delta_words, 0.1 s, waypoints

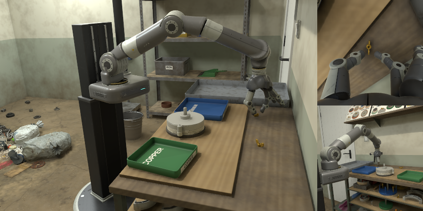R 451 483 1255, 7 100 3, 94 -7 34, 25, tips 0 -26 176, 30 119 162, 0 22 178, -30 116 164. Base. Camera 523, -2 33 94, 100 5 0

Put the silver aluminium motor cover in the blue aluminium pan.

R up 23 tipaway 0 open 27t500483500i500505496m500517500r500507494 B500500500
